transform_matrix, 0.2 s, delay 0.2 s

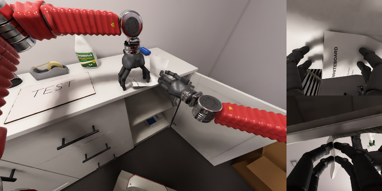R 609 41 860, 71 71 0, -70 70 18, 0, tips 19 -6 148, 18 6 147, -18 7 148, -18 -7 148. L 554 170 834, 0 0 -100, 70 -71 0, 110, tips 18 63 147, 18 -63 146, -18 -63 146, -18 64 147. Head 16 44. Camera 190 22 1120, 69 20 -70, 28 -96 0
right matrix: -0.125 -0.695 0.708 0.609 0.123 0.697 0.706 0.041 -0.985 0.175 -0.002 0.860; gripper: 0.000; thumb: 0.019 -0.006 0.148; index: 0.018 0.006 0.147; middle: -0.018 0.007 0.148; ring: -0.018 -0.007 0.148
left matrix: 0.711 0.703 0.002 0.554 0.703 -0.711 -0.003 0.170 -0.001 0.004 -1.000 0.834; gripper: 0.110; thumb: 0.018 0.063 0.147; index: 0.018 -0.063 0.146; middle: -0.018 -0.063 0.146; ring: -0.018 0.064 0.147
head: 0.279 0.769

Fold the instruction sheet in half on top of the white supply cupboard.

right matrix: -0.032 -0.706 0.707 0.602 0.029 0.707 0.707 0.048 -0.999 0.043 -0.002 0.881; thumb: 0.019 0.027 0.125; index: 0.018 -0.038 0.113; middle: -0.018 -0.037 0.113; ring: -0.018 0.037 0.113
left matrix: 0.711 0.704 -0.002 0.554 0.704 -0.711 0.000 0.171 -0.001 -0.001 -1.000 0.830; gripper: 0.109; index: 0.018 -0.062 0.147; middle: -0.018 -0.062 0.147; ring: -0.018 0.059 0.148
